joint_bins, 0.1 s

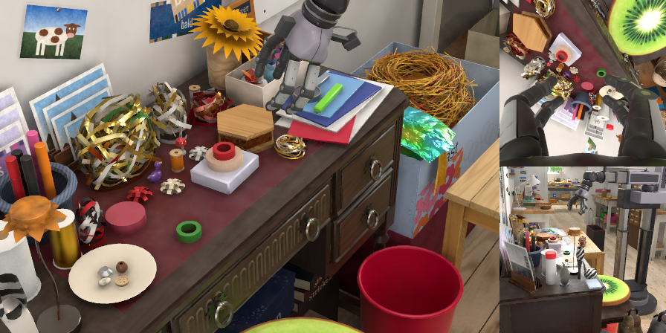R joints 68 94 86 -1 -63 -120, 341 -716 1012, 17 -43 -89, 63 74 -24, 70, tips 18 -46 147, 18 40 147, -18 40 147, -18 -40 147. Torso joints 900. Camera 1237 -61 1627, -64 -51 -57, -60 80 -4

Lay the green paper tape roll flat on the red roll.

125 127 127 129 135 141 142 128 128 128 128 128 128 128 128 128 128 128 128 128
